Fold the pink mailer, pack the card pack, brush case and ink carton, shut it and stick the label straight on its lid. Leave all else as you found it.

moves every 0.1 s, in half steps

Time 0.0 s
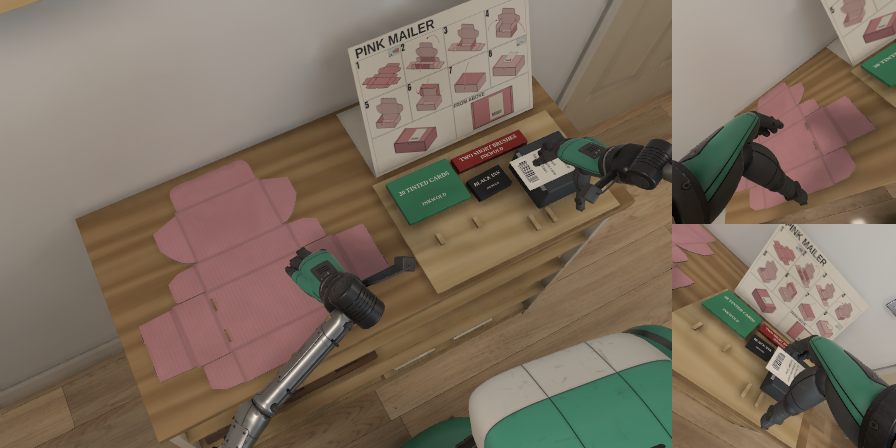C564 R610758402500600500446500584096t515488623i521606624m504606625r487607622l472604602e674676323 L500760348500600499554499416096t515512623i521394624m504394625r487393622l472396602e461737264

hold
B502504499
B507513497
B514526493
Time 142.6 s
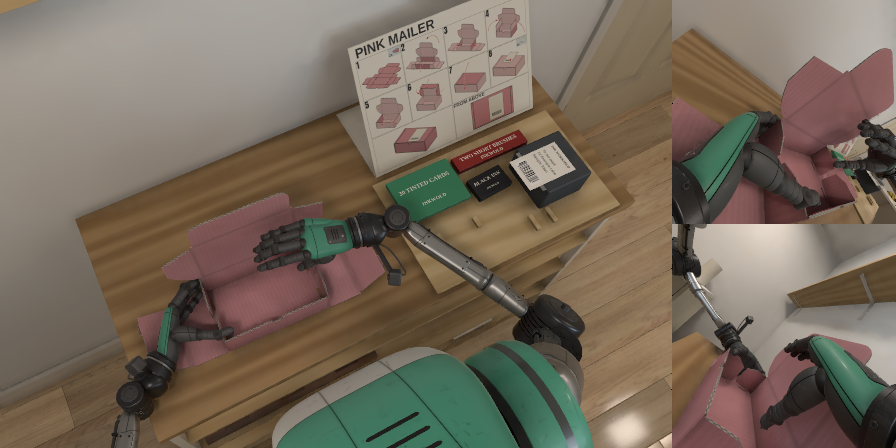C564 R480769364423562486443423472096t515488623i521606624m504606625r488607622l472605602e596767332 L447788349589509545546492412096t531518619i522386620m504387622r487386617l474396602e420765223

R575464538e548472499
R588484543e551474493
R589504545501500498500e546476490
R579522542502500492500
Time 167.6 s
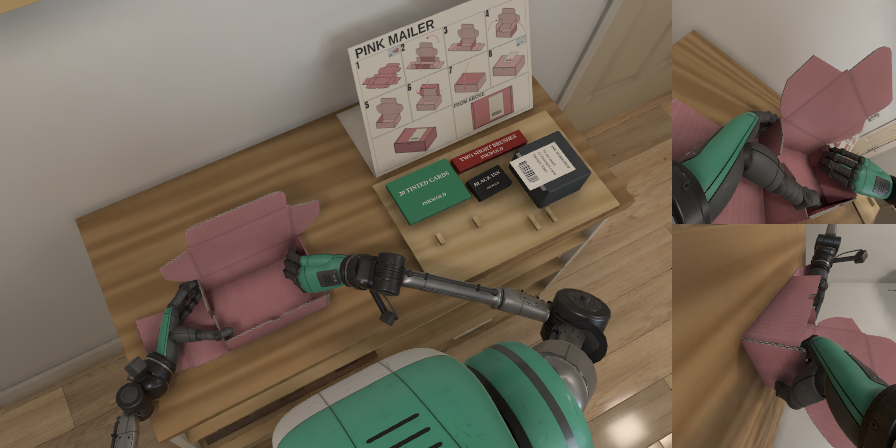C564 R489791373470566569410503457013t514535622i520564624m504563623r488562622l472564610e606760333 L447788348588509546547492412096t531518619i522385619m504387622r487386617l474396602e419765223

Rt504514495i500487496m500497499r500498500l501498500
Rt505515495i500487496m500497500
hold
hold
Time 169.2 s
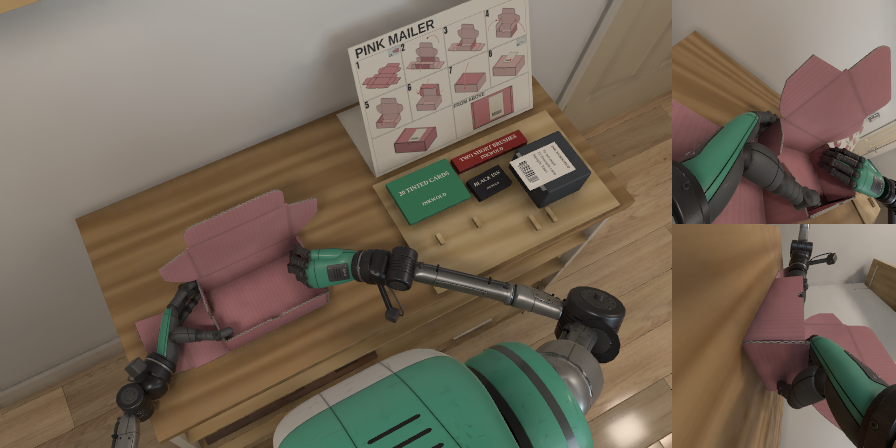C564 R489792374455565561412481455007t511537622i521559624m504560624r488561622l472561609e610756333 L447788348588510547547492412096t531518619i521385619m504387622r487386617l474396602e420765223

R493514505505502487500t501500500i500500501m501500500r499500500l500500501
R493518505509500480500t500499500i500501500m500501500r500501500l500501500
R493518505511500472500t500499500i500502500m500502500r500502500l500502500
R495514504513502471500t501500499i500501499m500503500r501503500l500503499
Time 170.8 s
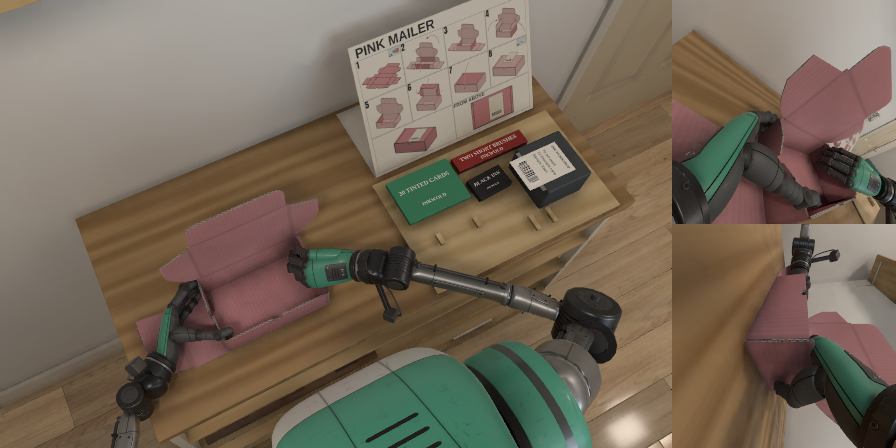C564 R488793374457567560412482456009t515535623i521559624m504560625r488560622l472561609e609758333 L447788349588510546547492412096t531518619i522385619m504387622r487386617l474396602e420765223

Ri500490496
Rt503522491i500493497m501494498r500494498l500498500
R497502501505500496500t501508498i500497499m500498499r500498499l500499500
R497504501509500487500t500499500i499500500m500501500r500501500l500501500
R496506500514498478500t500499500i499501500r500502500l500502500
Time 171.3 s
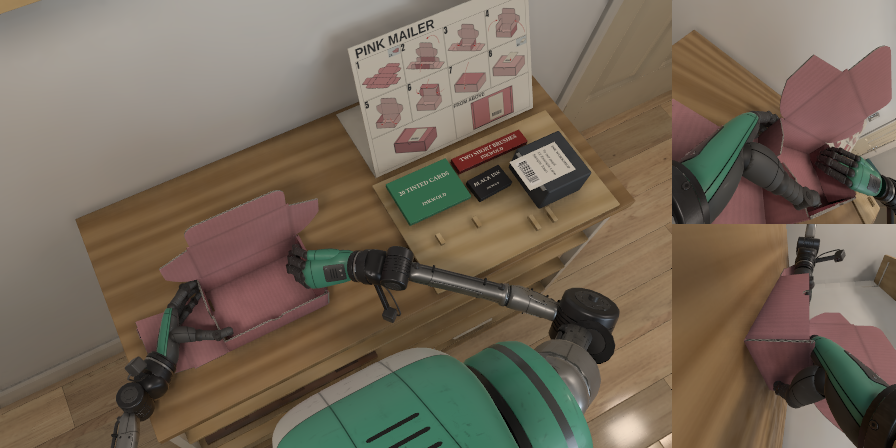C564 R488793374460567563411488456011t515534624i521560624m504561625r487561622l473561609e608758333 L447788349588510546547492412096t531518619i522385619m504387622r487386617l474396602e420765223

R495508502514500474500t500498500i500501500m500502500r500503500l500503500
R496508503514500474500t500498500i500502500m500502500r500503500l500503500
R498506504512500477500t500499501i501502501m500498501r500495499l500497500
R499502502506500489500t500498501i500502501m500496501l500495500
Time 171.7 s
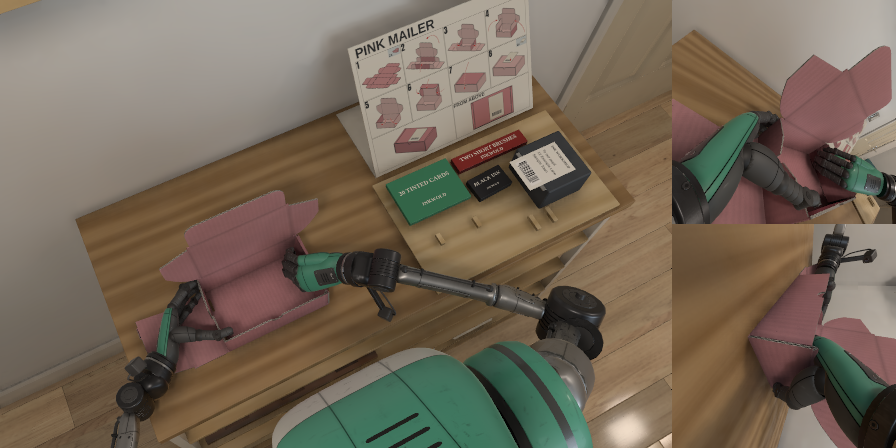C564 R488794375471567569411508455017t515531624i521564625m504562625r487563622l473564609e603761335 L447788349588510546547492412096t531518619i522385619m504387622r487386617l474396602e420765223

R499500502498500504500m500495500r500494500l500495500
R501498503491500518500t501507499i500496499m500498499r500498500l500499500
R504498505485500528500t502520494i500490497m501496497
R504496505482500534500t504530487i500484494m501492495r501497499
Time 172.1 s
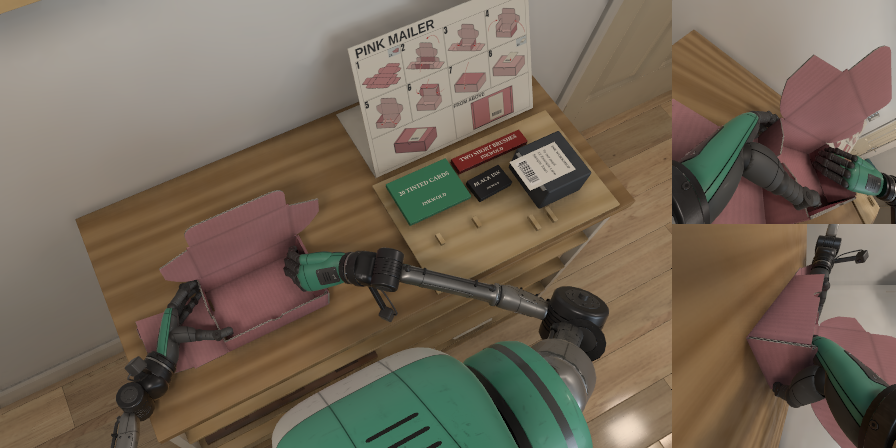C564 R488794374465567565411498455013t515533624i521562625m504561626r487558622l473560609e606760334 L447788349588510546547492412096t531518619i522385619m504387622r487386617l474396602e420765223

R503496504485500533500t504530485i499485494m501491495r501494498
R501496503491500520500t504530486i499487495m500490496r501492497l500498500
R499496502497500510500i499489496
Ri500491497m500492497r501491496l500497499
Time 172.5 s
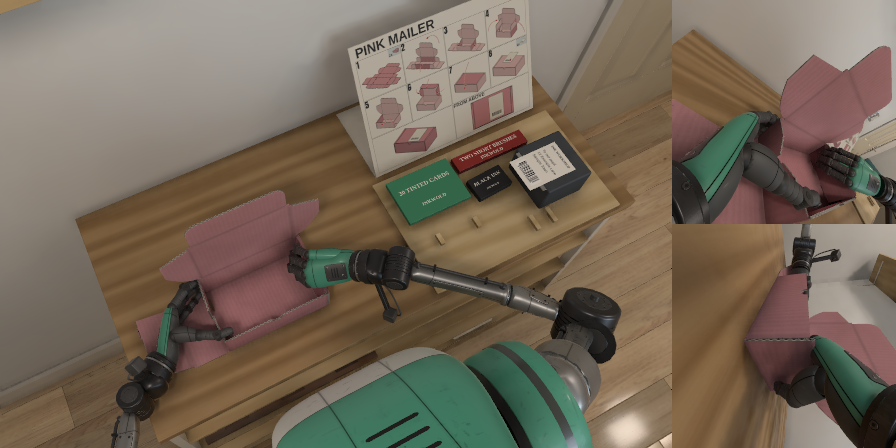C564 R488794374457567560411483457008t515534624i521557623m504558625r488559622l473561610e609758333 L447788349588510546547492412096t531518619i522385619m504387622r487386617l474396602e420765223

Rt504531486l500496499
hold
R498498504504498500500t502516494i499496498m500496498r500496498l500498500
R496502503508498493500t500500499i499500500m499500500r499500500l500501500
R496504503511498483500t500499500i500501500m500501500r500501500
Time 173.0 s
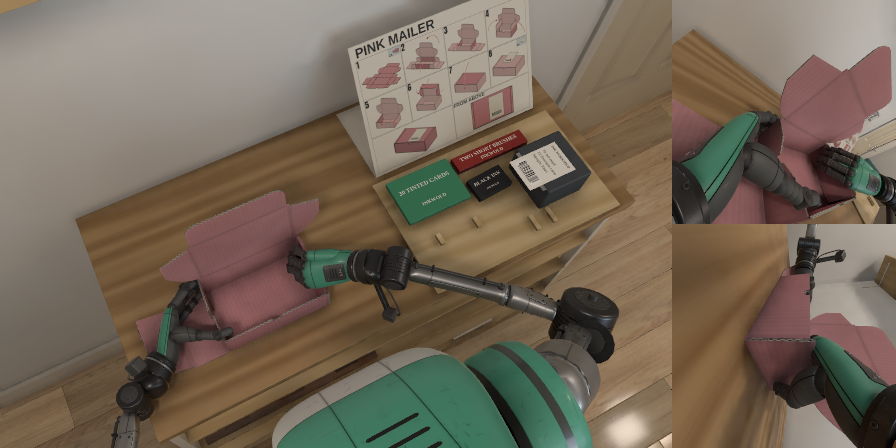C564 R488794374459567562411486456010t515533624i521558624m504559625r488559622l473560610e609758333 L447788349588510546547492412096t531518619i522385619m504387622r487386617l474396602e420765223

R497506501515500476500t500499500i500501500m500502500r500502500l500503500
R497508501516500474500t500499500i500501500m500502500r500503500l500503500
R497508501515500476500t500498500i500502500m500503500r500504500l500503500
R498504504509500482500t500499501i500503501m501495500r500494499l500494500
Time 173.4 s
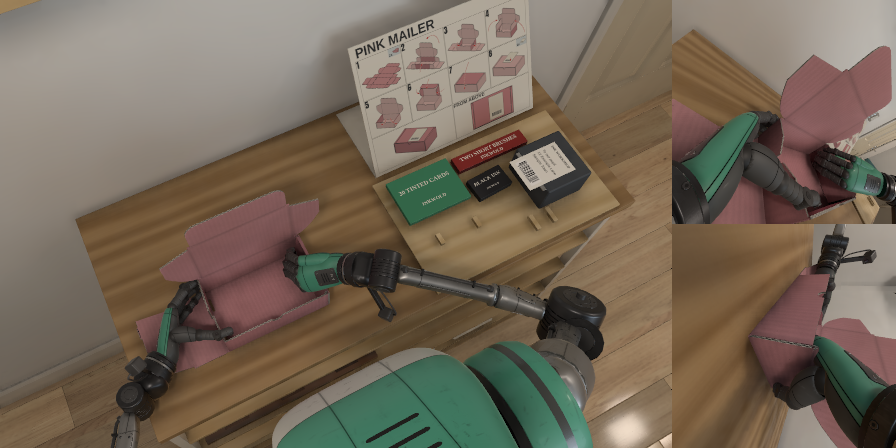C564 R488794374471567569411507455016t515531624i521562625m503562625r488563622l473564610e604760334 L447788349588510546547492412096t531518619i522385619m504387622r487386617l474396602e420765223

R498500504503500495500t500499501m501495500r500494499l500494500
R499498502494500511500i500502500r500494500l500494500
R501498503487500525500t501512496i500495498m500498498r500499500l500500499
R504496505483500532500t503524491i500488496m500495496r500501500
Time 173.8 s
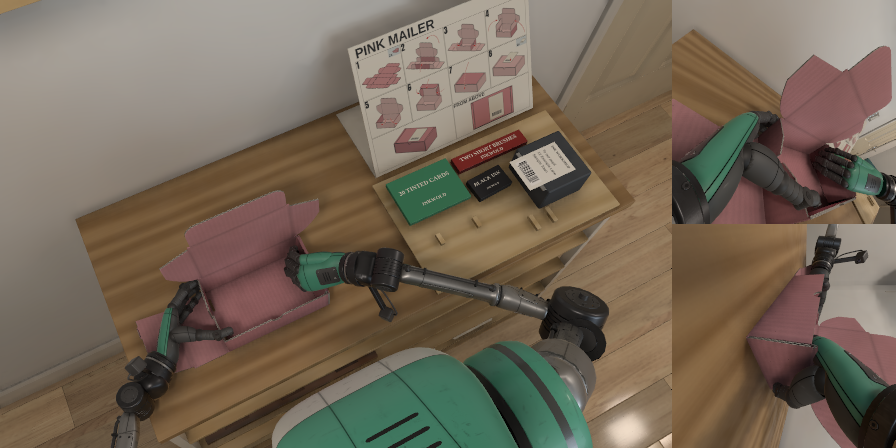C564 R488794374465567565411497455013t515533624i521561624m504559625r487557622l473558609e605760334 L447788349588510546547492412096t531518619i522385619m504387622r487386617l474396602e420765223

R504496505482500534500t504532485i499484494m500492495r500499499l500502500
R503496504488500527500t504530487i499488496r501494497
Rm500491497r501492497l500499500
Rl500497499
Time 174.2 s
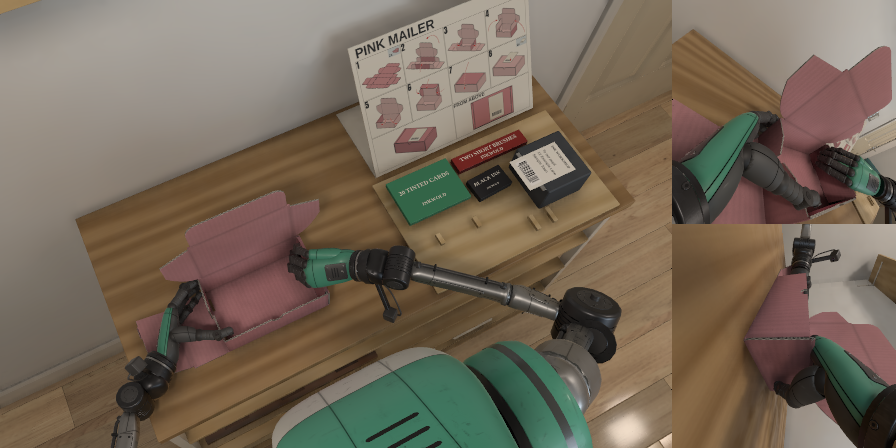C564 R488794374457567561412483457008t515534624i520557623m504558625r488559622l473560609e609758333 L447788349588509546546492412096t531518619i522385619m504387622r487386617l474396602e420765223

Ri500492497m501492497l500496499
hold
R499500502r501492496
R499514502m500493497
R499530502502500501500
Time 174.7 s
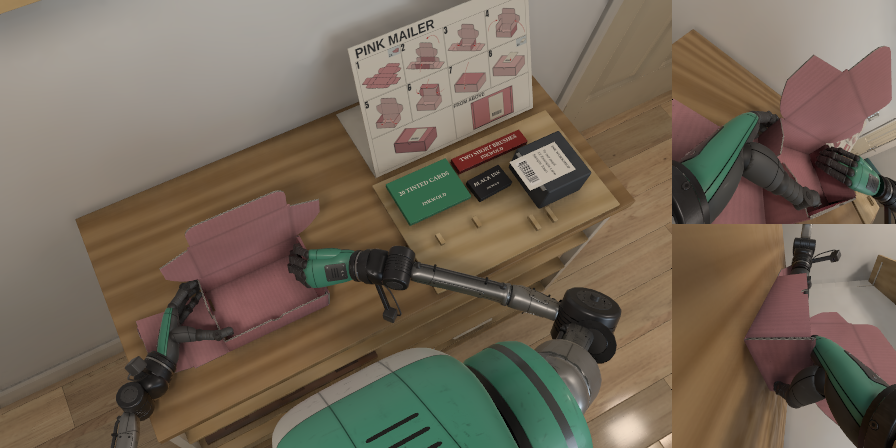C564 R488794375457567561412482457007t515534624i520556623m505557625r488558622l473560609e609758333 L447788349588509546546492412096t531518619i522385619m504387622r487386617l474396602e420765223

R499542502502500501500m500494497 L503518499
R499548502t505530486i500491496r500496498l500498499
Ri500493497m500495497
R499542502 L504522502
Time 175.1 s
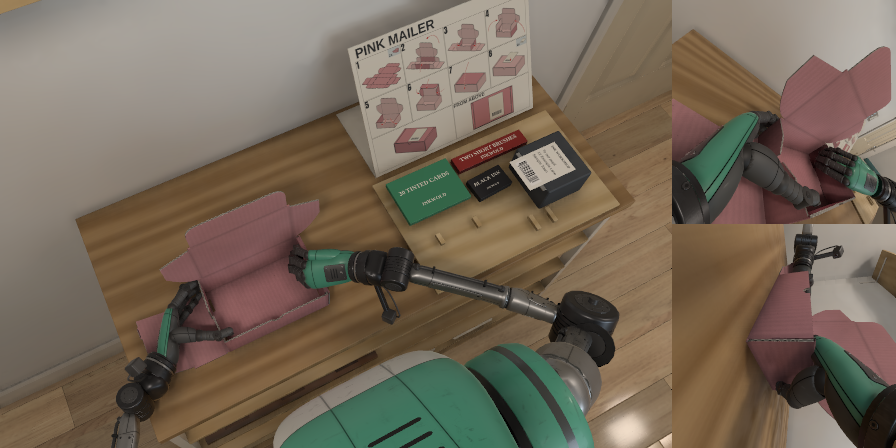C564 R488795374459568561411484458004t511536623i521554622m504556624r488559622l473561609e608759332 L447788348588509546546492412096t531518619i521385619m504387622r487386617l474396602e420765224

R498538504t507529487l500498500
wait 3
Rl500497499
hold
hold
R496528503508494498500t507524490i500495498m500496498r500496499l500498500
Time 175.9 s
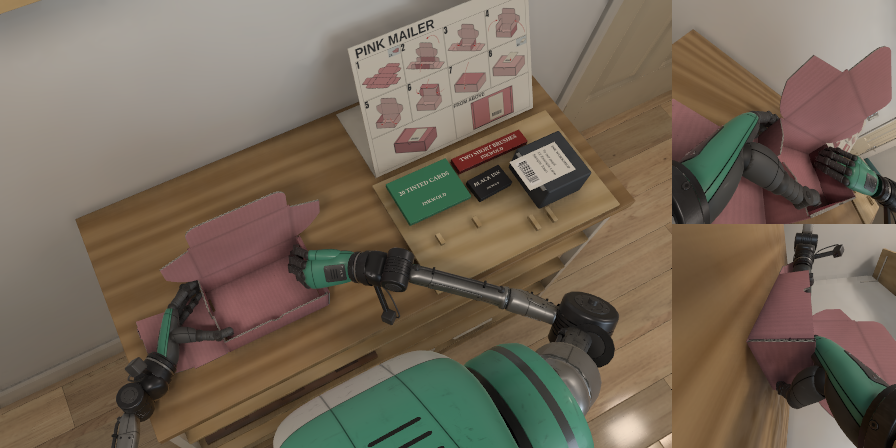C564 R488795374459568561410483459004t511536623i521554622m504556624r487559622l473562609e608759332 L447788348588509546546493412096t532518619i521385619m504387622r487386617l474396602e420765224

R495514502514492487500t506521492i500497499r500497499
R493512501518492480500t506519493i500498499m500497498
R493516501518496478500t505517494m500497499
R494520499515498481500t504515495i500497499l500499500 L503520499
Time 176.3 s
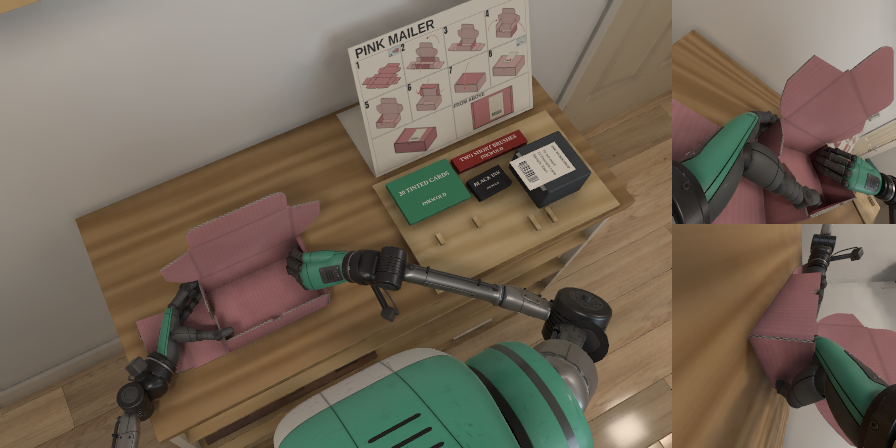C564 R489795375467568565410499456005t513537622i521556623m504557624r487558621l473560609e605760334 L447788349588510546547492412096t532518619i522386620m504388622r487386617l474396602e420765223

Rt503514496
Rt503513495m501498499r500499500l500499500
Rt504514495i500498499
Rr500499500
Rt504513496l500499500 L502518501
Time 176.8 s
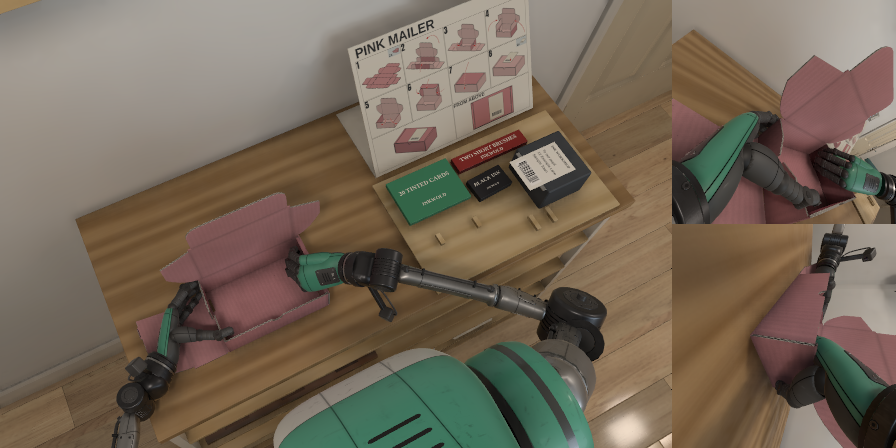C564 R489795375470568567411505456005t513536623i521557623m504557624r487557621l473559609e604761334 L447788348588510546547492412096t532518619i522386620m504388622r487386617l474396602e420765223

R496520500 L504508505
R496524500i500498500 L508494511
R496526500 L508478523
R497526501r500499500 L504466531
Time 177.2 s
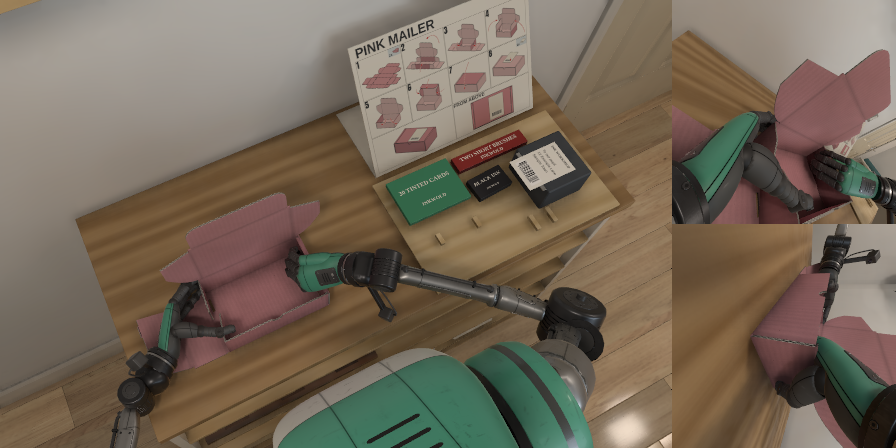C564 R488795374470568567411504455005t512536623i521556624m505556624r487556621l473558609e604761334 L448785351589509546546492412096t519518620i521387620m504389623r487386617l471395602e418764224

R497528501 L495460536
Rt504513496 L483460532t498503499i500498499m500497498r500499499l501493495
Rr501498499 L468464513t500504498i500497498m500496497r500498499
L456474488i500497498l500494495
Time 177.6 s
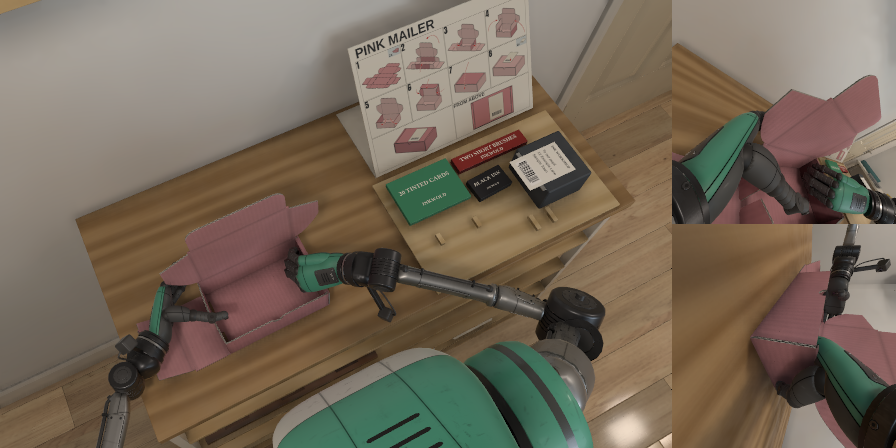C564 R488795374470568567411504455006t512536623i521556624m505556624r488556621l473558609e604761334 L444777355589509545546494411096t515521618i521385619m504386620r487384617l472389598e415762229

L442486460t500501499m500498499l500497498
R499528502r500499500 L437494439t500496502i500503502m500502502r500503502l500507505
L441500419t500495503i500505503m500504503r500506503e514488431
L450502415501502503500i500506503m500505503r500506503e522494428
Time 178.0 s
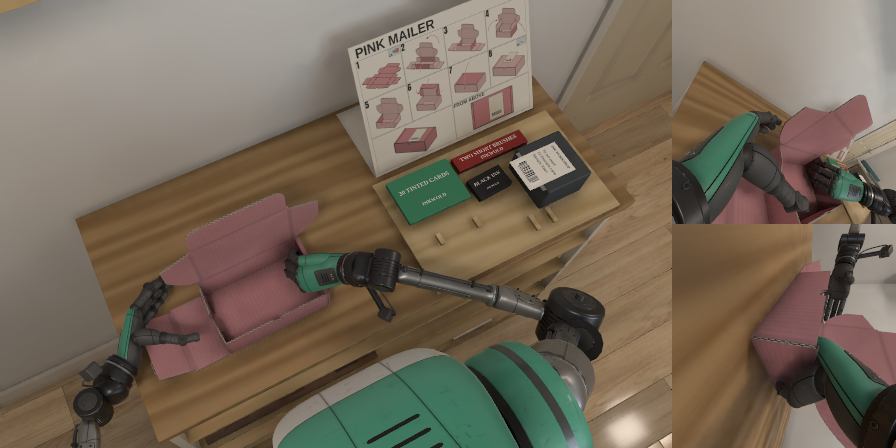C564 R488795374470568567411504455006t512536623i521556624m505556624r488556621l473558609e604761334 L433775341589509546546494412096t515518620i521388621m504388622r487388619l472395602e415758218

L467502442507508513500t500496502i500506503m500506503r500505503
L482502479516512522500t500496503i500505503m500505503r500504502
Rr500498499 L488500501520516526500t500496502
L491500504521516529500i500501500m500501500
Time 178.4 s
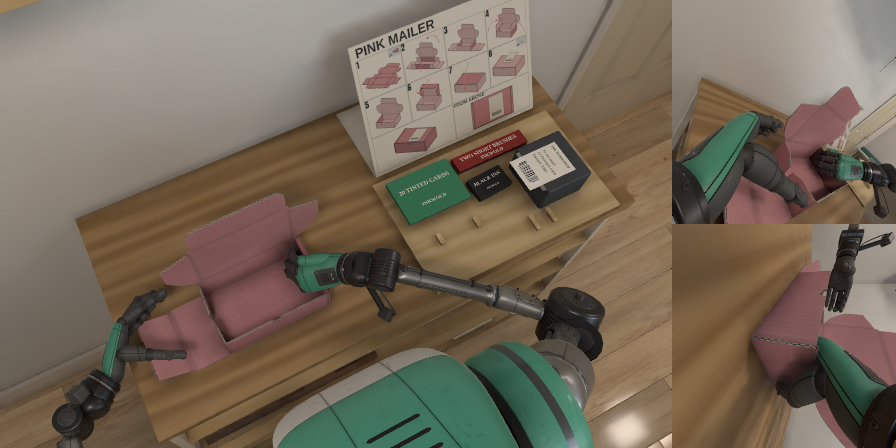C564 R488796374470569566411504455006t512536623i521556624m505556624r488556621l473558609e604761334 L429775335590518539538510408096t515514622i521393624m504393625r488393621l472396602e418760214

L492498502520516531500i500501501m500501500
L492500502520514531500
L492500502520514531500
L491500504520514531500
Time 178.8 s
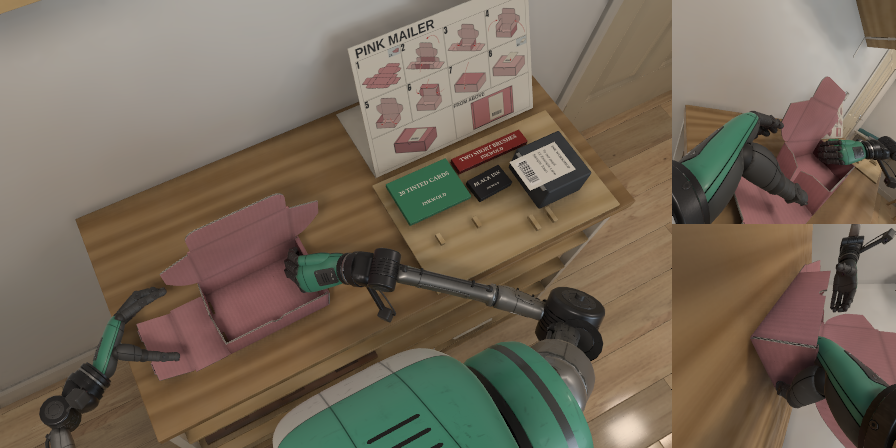C564 R488796374470569566411504455006t512536623i521556624m505556624r487556621l473558609e604761334 L428775335588533534524531408096t515512623i521394624m504394625r488393621l472396602e418762218

L492500502518516530500
L492498502518516530500
L492498502521516529500
L492498502521514529500e492498519
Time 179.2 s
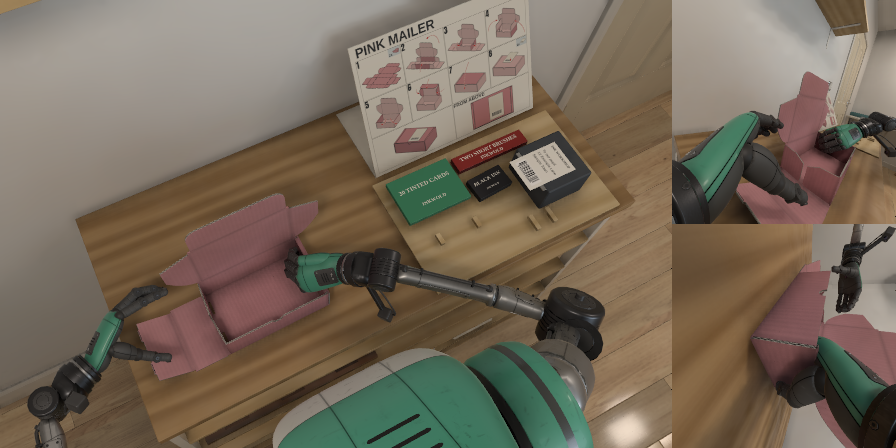C564 R488796374470569566411504455006t512536623i521556624m505556624r487556621l473558609e604761334 L426775335583546531506547412096t515512623i521394624m504394625r488393621l472396602e418763223

L493500501520514531500
L493498501520514531500
L493500501518516530500
L492500502518516530500
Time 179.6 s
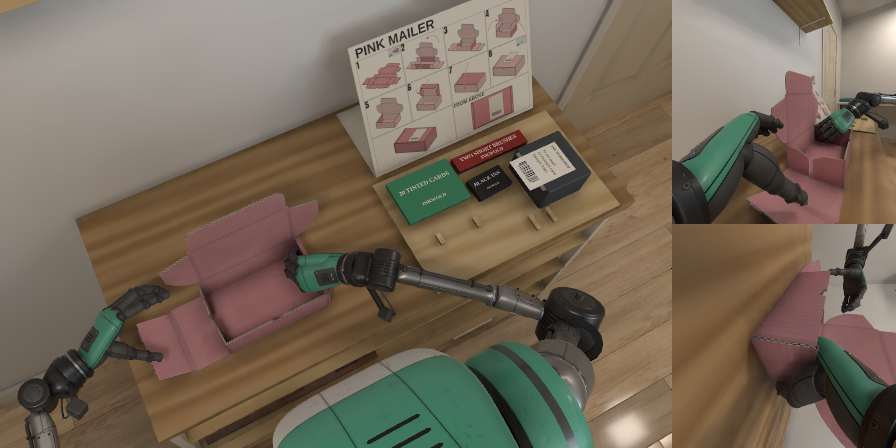C564 R488796374470569566411504455006t512536623i521556624m505556624r487556621l473558609e604761334 L425775334575559530486558420096t515512623i521394624m504394625r488393621l472396602e417763226

L493500501520516531500
L493500501521514529500
L493498501521514529500
L495500502518514530500
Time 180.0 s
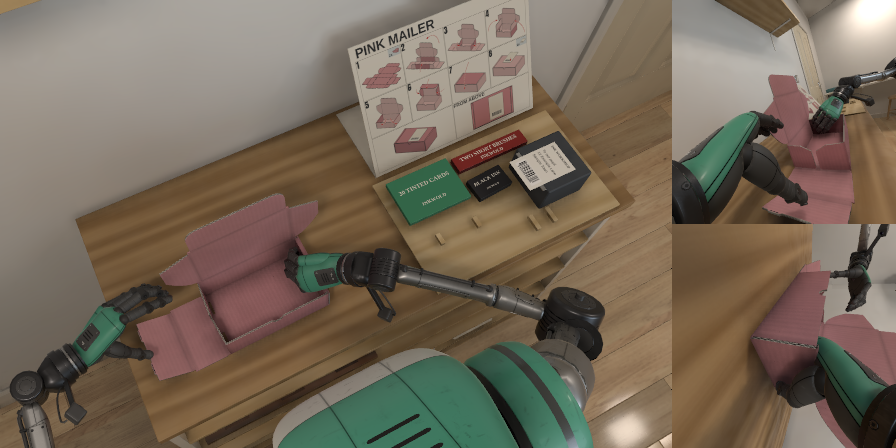C564 R488796374470569566411504455006t512536623i521556624m505556624r487556621l473558609e604761334 L423775334565569532465564432096t515512623i521394624m504394625r488393621l472396602e416762229

L495500502520516531500
L493500501520516531500
L494500499520514531500
L494500499518514530500e490488502
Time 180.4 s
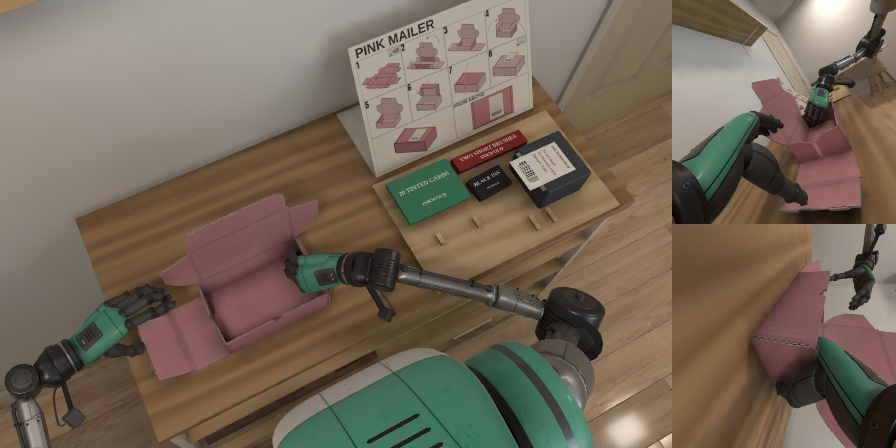C564 R488796374470569566411504455006t512536623i521556624m505556624r487556621l473558609e604761334 L422775334552577537445563446096t515512623i521394624m504394625r488393621l472396602e415761231

L494500499519516528500
L493504501519516528500
L495522502516512525500
L497534501512508520500
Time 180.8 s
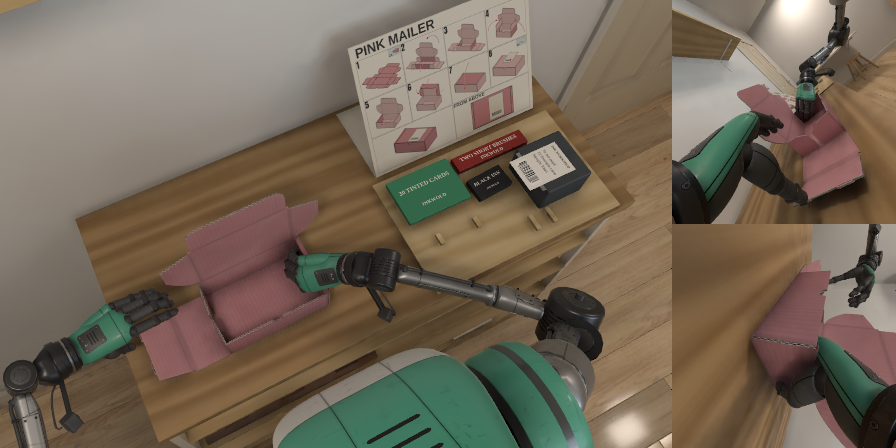C564 R488796374470569566411504455006t512536623i521556624m505556624r487556621l473558609e604761334 L421777333541581543429557460096t515512623i521394624m504394625r488393621l472396602e414760231

L497530501508506511500
L498514504503502504500
L498504504
hold
hold
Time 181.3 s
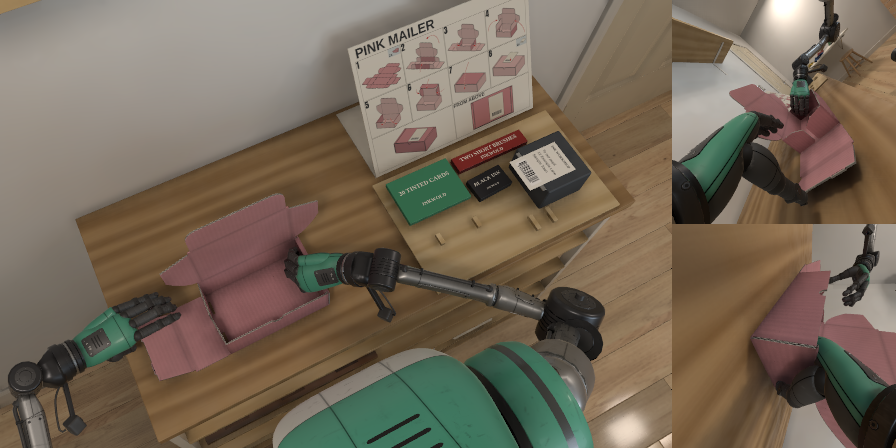C564 R488796374470569566411504455006t512536623i521556624m505556624r487556621l473558609e604761334 L421779333539581544426556462096t515512623i521394624m504394625r488393621l472396602e414761231

L498524495501498494500
L498542490504496488500
L500546491506496485500
L504532502508498484500
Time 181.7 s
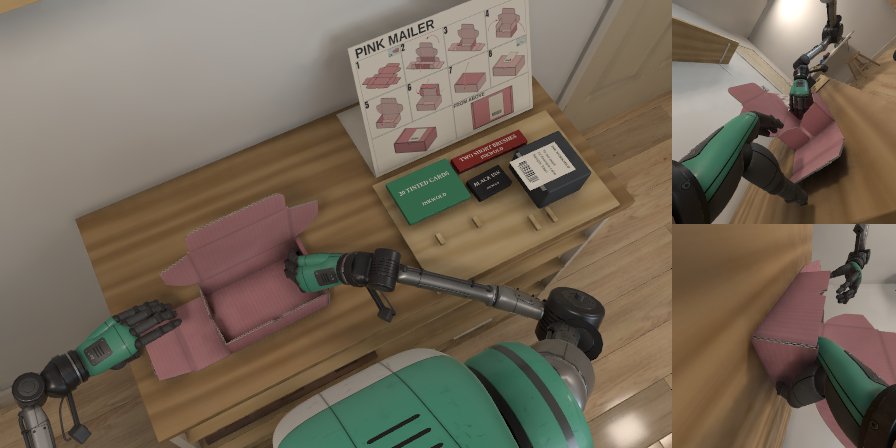C564 R488796374470569566411504455006t512536623i521556624m505556624r487556621l473558609e604761334 L421785332543577547431562462096t515512623i521394624m504394625r488393621l472396602e417764229

L519518515508500484500
L536506526509500482500
L540498526510500481500
L532494521511500479500e519518510
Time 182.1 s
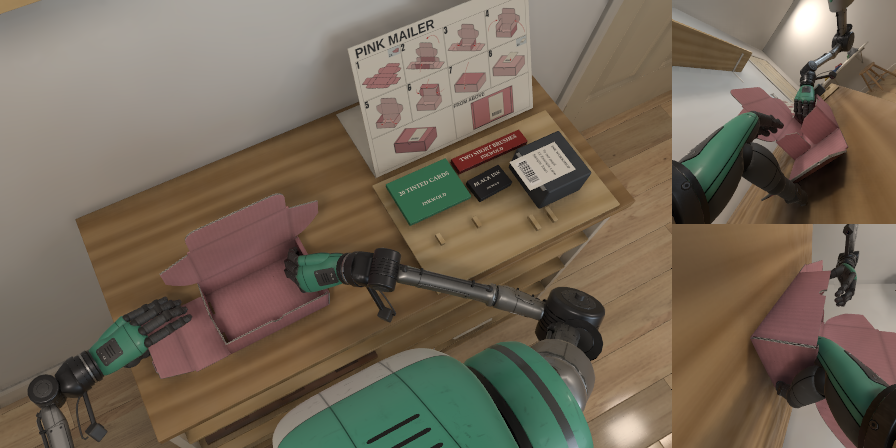C564 R488796374470569566411504455006t512536623i521556624m505556624r487556621l473558609e604761334 L427786335552568552439572467096t515513623i521394624m504394625r488393621l472396602e422769232

L519474515511500479500
L512456511511500479500t500499500
L517440511509500482500
L524438515507500488500
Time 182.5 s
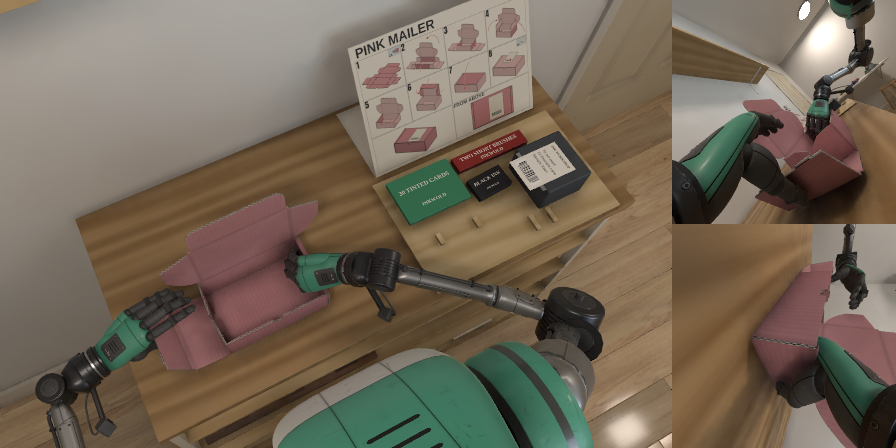C564 R488796374470569566411504455006t512536623i521556624m505556624r487556621l473558609e604761334 L431778337561556557450582472096t515513622i521394624m504394625r488393621l472396602e424771233

L532442521504500493500t500498501
Rr500499500 L539450525503500495500
L546460529501500498500t500496501
L548470530499500502500
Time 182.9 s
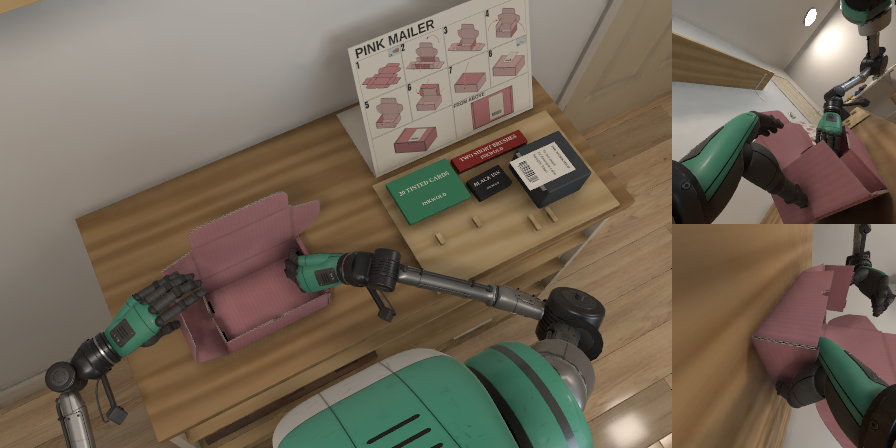C564 R488796374470569566411504455006t512536623i521556624m505556624r487556621l473558609e604761334 L439767341562553558453584474096t515514622i521394624m504394625r488393621l472396602e425772234

R498528504 L548478533t500495501e497498514
L548486533498500504500t501496501
L548496533496500503500t501496501
L548504533498500504500
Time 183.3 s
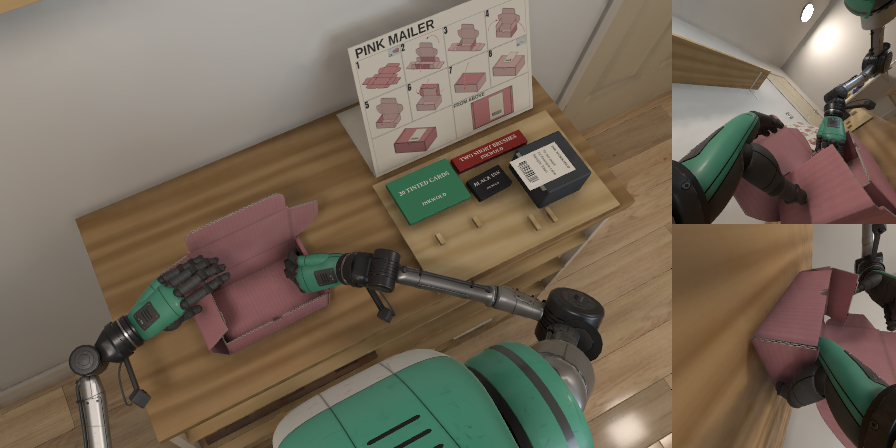C564 R488796374471569567410505456006t512536623i521556624m505556624r487556621l473558609e603761334 L449763347561556557450582473096t515511623i521394624m504394625r488393621l472396602e425772237

L548516530496500507500t501497500
L544530528494500511500
L534546525493500510500t501500500
L522550518494500506500
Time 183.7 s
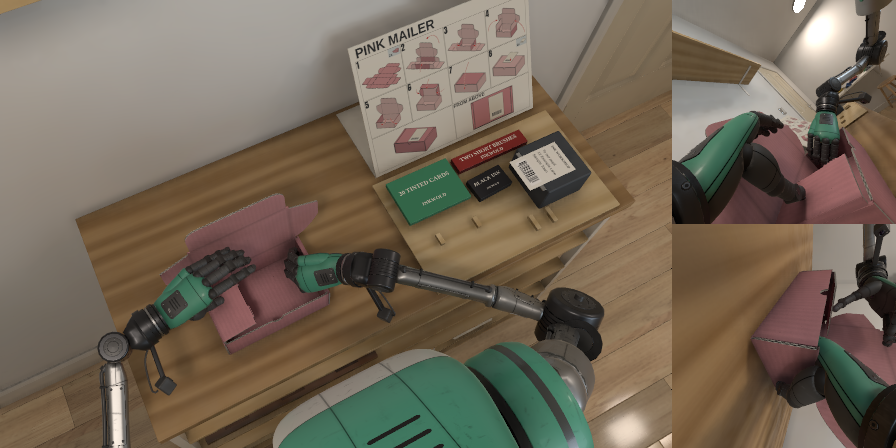C564 R488796374471569567410505456006t512536623i521556624m505556624r487556621l473558609e603761334 L458768352557561554445578470096t515507623i521394624m504394625r488393621l472396602e426773241

L491512500
L456468481501498498500
L425458462t502502499e471476469
L411482455e471476464
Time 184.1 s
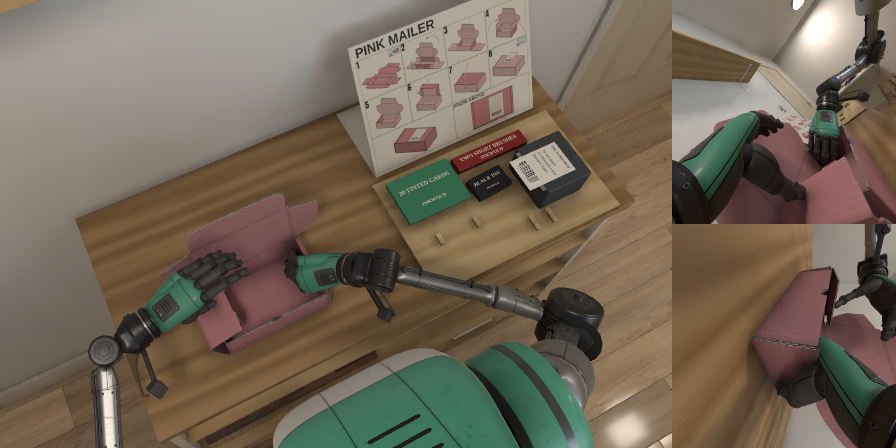C564 R488796374471569567410505456006t512536623i521556624m505556624r487556621l473558609e603761334 L452766348556562555445577469096t516506624i521394624m504394625r488393621l472396602e424771238

L409506454498502504500
L418524459494502506500
L438546472493500510500t500502500
R501526503 L459564483493500510500t499504500
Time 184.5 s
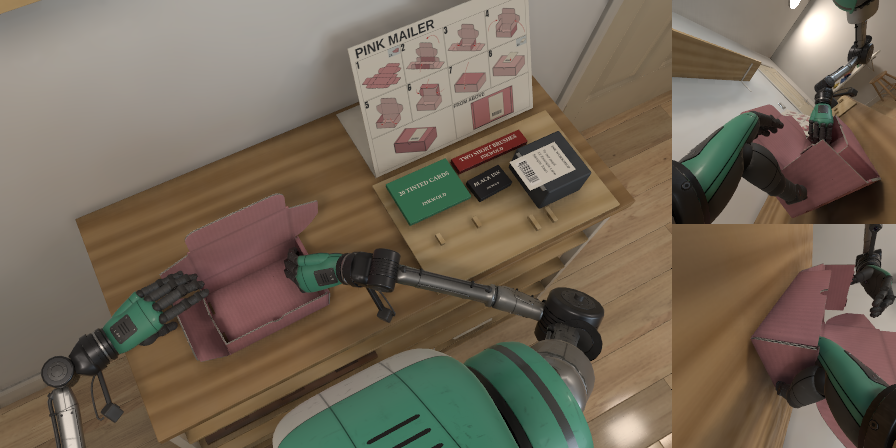C564 R488796374471569567410505456006t512536623i521556624m505556624r487556621l473558609e603761334 L436770340554565553442575468096t517508623i521394624m504394625r488393621l472396602e420767232

L482572495t498504500
L500564504500500500500
L519540515504500493500t499501500
L533512522506500489500
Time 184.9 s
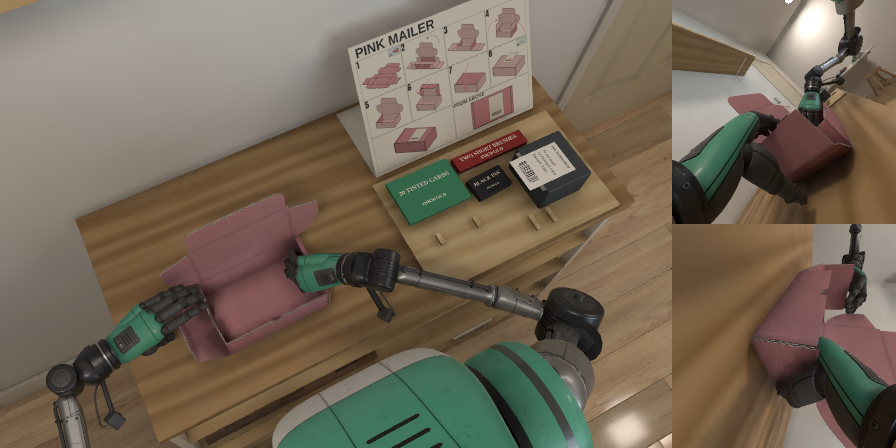C564 R488796374471569567410505456006t512536623i521556624m505556624r487556621l473558609e604761334 L435782339554566553441574468096t515512623i521394624m504394625r488393621l472396602e423770233

L540490526509500482500
L540480526512500477500e524520515
L530476520512500477500
L519476515510500481500t500497501i500502501m500503500r500503500l500501501
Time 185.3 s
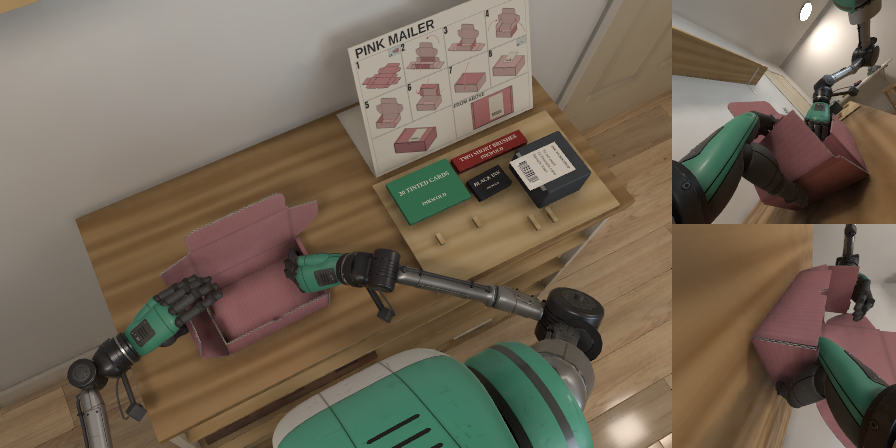C564 R488796374471569567410505456006t512536623i521556624m505556624r487556621l473558609e603761334 L443778344562554557452584474096t515513623i521394624m504394625r488393621l472396602e428774236

L514482512508500484500
L512492511508500486500t500493502i500501500r500503500l500501501
L510502510506500489500t500495502i500504501m500503500r500503500l500502501
L507506508t500492502i500502501m500501500r500506500l500505503
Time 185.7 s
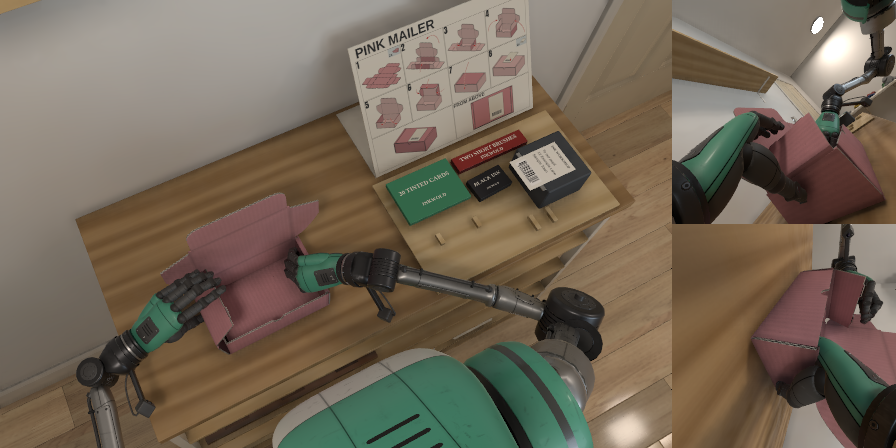C564 R488796374470569566411505456006t512536623i521556624m505556624r487556621l473558609e604761334 L446775345567544560460589478096t515510624i521399626m504397625r488397621l473398604e431776238

L503506506t500489502i500501500m500502500
L502504505501500498500t500490502
Lt500501500i500499499r500498500l499498499
Lt500505499
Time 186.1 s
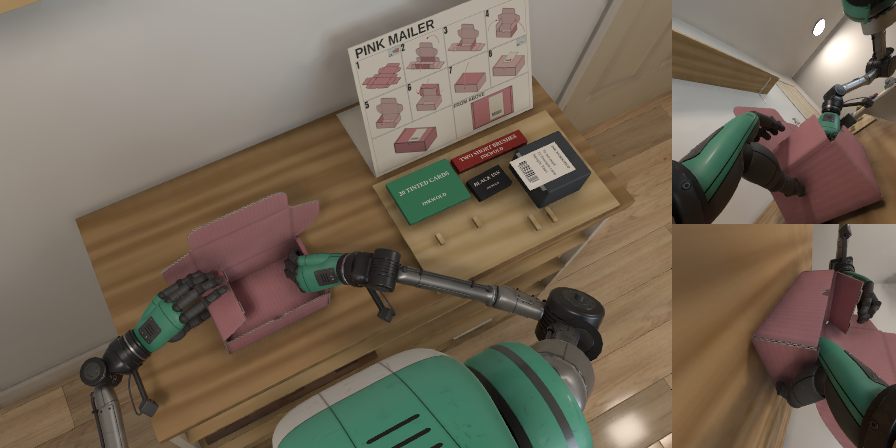C564 R488796374470569566411504456006t512536623i521556624m505556624r487556621l473558609e604761334 L447776346567543560462590479090t515504625i521400626m504399625r488401621l472402605e432777238

hold
hold
hold
hold
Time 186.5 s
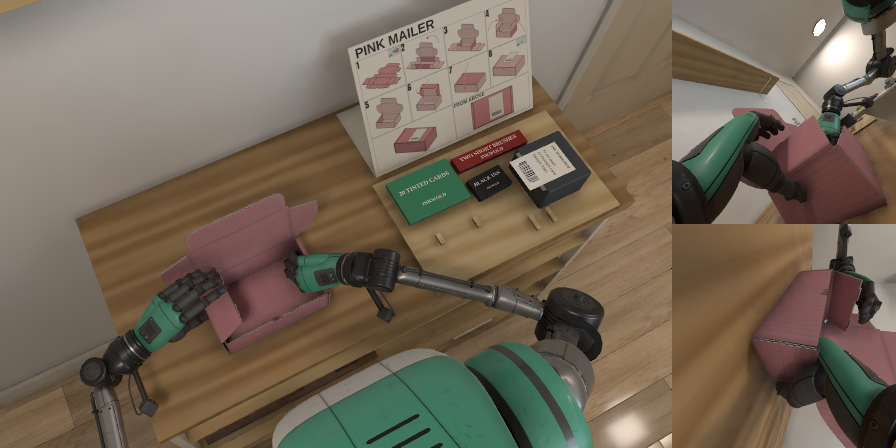C564 R488796374471569567410505456006t512536623i521556624m505556624r487556621l473558609e604761334 L447776346567543560462590479095t515509624i521399625m504399625r488399621l472400604e432777238

L498504504501498498500t500496501i500502500m500501500r500502500l500499500
L496508503502496496500t500489502i500506501m500503500r500505500l501503502
L496508503504496497500t500482503i500509502m500505500
L498508504503496499500t500482502i500509501m500505500r500505500l500505502
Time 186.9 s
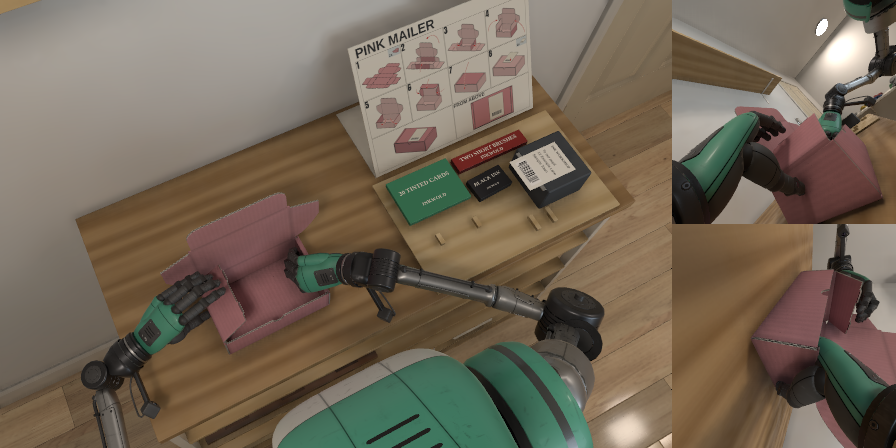C564 R488796374471569567410505456006t512536623i521556624m505556624r487556621l473558609e604761334 L446776346566541562463591480080t515500626i521406627m504403625r488404621l473403606e433778237

L497508505502494501500t500480501i500509501m500506500l500504502
L497510505504492502500t500485500r500503500
R499526502 L499510506504492502500t500485499i500506500m500505500r500504500l500503501
R499528502 L499508506504490502500t500490499r500504500l500504501
